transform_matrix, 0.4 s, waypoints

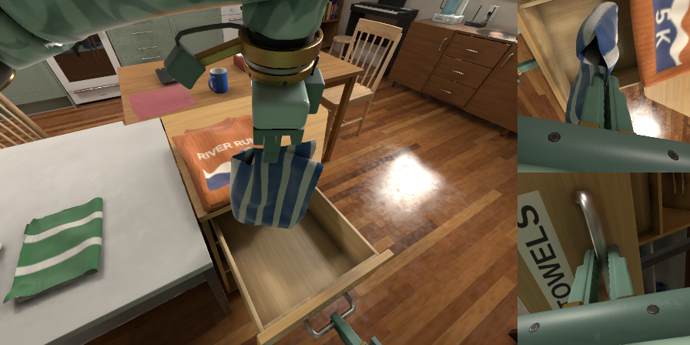R 309 -179 635, 84 42 -35, -31 -17 -94, 12. L 447 -17 1026, 16 1 -99, 99 1 16, 3. Base. Head 0 46. Camera 220 0 1218, 70 0 -72, 0 -100 0
right matrix: 0.448 -0.311 0.838 0.309 -0.894 -0.166 0.416 -0.179 0.009 -0.936 -0.353 0.635; gripper: 0.012
left matrix: -0.015 0.987 0.159 0.447 1.000 0.014 0.006 -0.017 0.004 0.159 -0.987 1.026; gripper: 0.003
base: 0.000 0.000 0.000
head: 0.000 0.800

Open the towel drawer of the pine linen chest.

right matrix: 0.449 -0.336 0.828 0.293 -0.893 -0.165 0.418 -0.185 -0.003 -0.927 -0.375 0.633; gripper: 0.006
left matrix: -0.014 0.987 0.162 0.447 1.000 0.013 0.007 -0.017 0.005 0.162 -0.987 1.026; gripper: 0.000
base: 0.000 0.000 0.001
